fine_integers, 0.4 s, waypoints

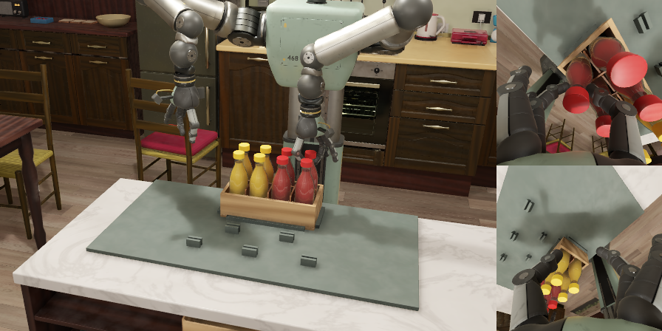R 481 -301 269, -1 1 -100, -72 -69 0, 53, tips 0 -36 145, 23 102 129, 0 35 147, -23 103 129. L 387 50 185, -3 4 -100, 69 -72 -5, 24, tips 0 20 144, 23 -78 145, 0 -22 146, -23 -79 145. Base. Camera 1870 228 824, -89 -22 -41, -25 97 1
48109,-30114,26894,-28868,12320,148,5255,0,-3555,14477,2303,10240,12892,0,3470,14689,-2303,10294,12868,38724,4957,18461,-28727,-11459,244,2423,0,1969,14376,2303,-7805,14518,0,-2223,14615,-2303,-7864,14514,0,0,0

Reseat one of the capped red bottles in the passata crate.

48019,-30094,26985,-28864,12318,131,5292,0,-3563,14467,2303,10208,12920,0,3432,14599,-2303,10339,12811,38724,4957,22461,-28745,-11463,226,4593,0,3317,14509,2303,-9364,13642,0,-3190,14639,-2303,-9326,13687,-21,-5,0
